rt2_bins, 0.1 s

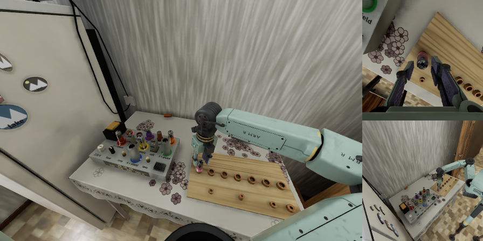R 562 55 96, -1 0 -100, 69 -72 -1, 41. Base. Head 20 38. Camera 237 30 566, 74 27 -62, 34 -94 0

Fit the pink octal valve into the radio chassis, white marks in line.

0 128 128 124 128 128 128 168 128 128 128 128 128
